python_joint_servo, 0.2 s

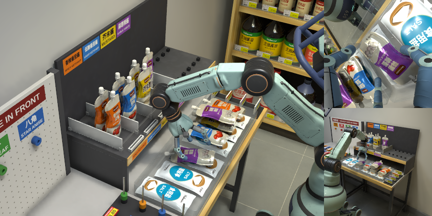R joints -13 34 75 -5 92 2, 435 92 101, -51 -17 -84, 82 18 -54, 102, tips 0 -59 147, 51 30 147, -50 29 147. Torso joints 118. Base. Camera 9 1290 1214, 34 -72 -60, -89 -46 4
arm.servo_j([-0.233, 0.597, 1.301, -0.091, 1.609, 0.034])
arm.gripper.move(0.102)
arm.move_thumb(0.000, -0.059, 0.147)
arm.move_index(0.051, 0.030, 0.147)
arm.move_middle(-0.050, 0.029, 0.147)
torso.move(0.118)
base.move(0.000, 0.000, 0.000)

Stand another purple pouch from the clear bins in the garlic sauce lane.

arm.servo_j([-0.236, 0.614, 1.316, -0.098, 1.569, 0.036])
arm.gripper.move(0.104)
arm.move_thumb(0.000, -0.060, 0.147)
arm.move_middle(-0.051, 0.030, 0.147)
